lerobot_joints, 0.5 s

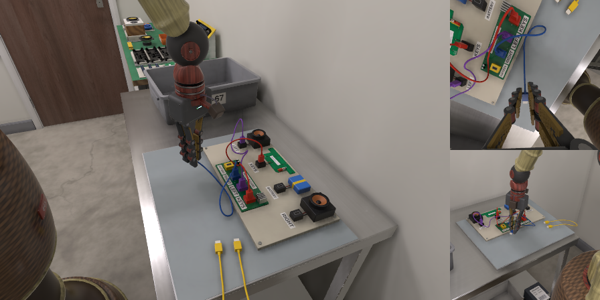R joints 2 29 23 101 6 28 -126, 565 -4 88, -2 5 -100, -88 -48 -1, 14. Torso joints 243. Camera 442 -543 507, 29 75 -59, 93 -36 0
{"j1.pos": 2.0, "j2.pos": 28.9, "j3.pos": 22.5, "j4.pos": 101.5, "j5.pos": 6.0, "j6.pos": 28.1, "j7.pos": -125.9, "grip.pos": 10, "t1.pos": 243.1}

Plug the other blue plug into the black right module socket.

{"j1.pos": 0.1, "j2.pos": 23.5, "j3.pos": 20.4, "j4.pos": 98.4, "j5.pos": -30.4, "j6.pos": 35.5, "j7.pos": -84.8, "grip.pos": 0, "t1.pos": 243.1}
